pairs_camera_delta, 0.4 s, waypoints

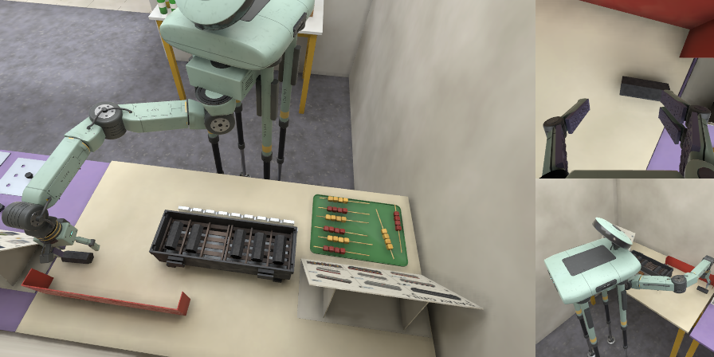R -623 233 921, -1 55 83, -100 6 -5, 101. Base. Camera 985, 2 -56 -83

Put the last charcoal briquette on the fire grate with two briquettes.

position x=-36 y=+11 z=+5 rotation rx=-0.4 ry=+4.6 rz=+8.0 grip=-1 | base forward=+0 left=+0 turn_left=+0.0
